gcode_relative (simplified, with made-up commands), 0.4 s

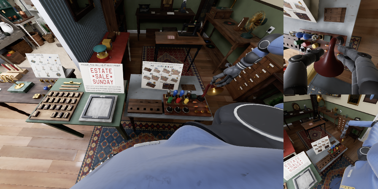R 417 -811 270, 12 29 -95, -31 -90 -31, 41, tips 0 -32 176, 15 30 178, -15 32 178. Base. Head -20 54. Camera 121 -37 876, 55 -19 -82, -34 -94 -1

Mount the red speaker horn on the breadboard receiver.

G91 G1 X-5.7 Y-13.2 Z61.3 A0.0 B0.0 C0.0 S54.3
